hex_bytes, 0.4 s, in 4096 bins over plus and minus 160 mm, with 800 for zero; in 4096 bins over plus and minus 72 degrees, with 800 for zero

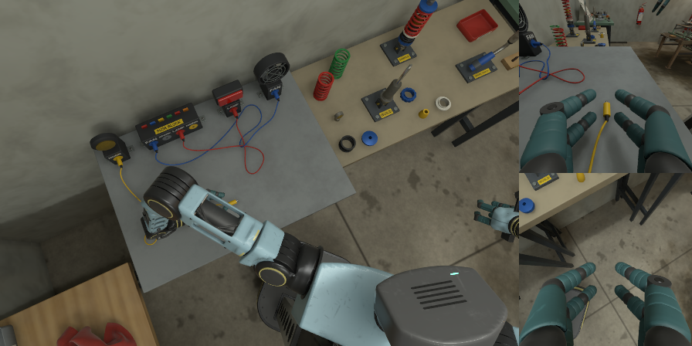R 685 985 148, 5 89 45, 99 0 -11, 25, tips 19 -21 131, 19 21 131, -19 21 131, -19 -21 131. L -125 1066 181, 85 39 37, 40 0 -92, 24, tips 19 20 131, 19 -20 131, -19 -21 131, -19 21 131. Base. Camera 1127, 0 97 26, 100 0 0

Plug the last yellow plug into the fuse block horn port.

800800800800800800C588008008008008008008008008008008008007EE80A815800800800C77800800800800800800800800800800800800800800800
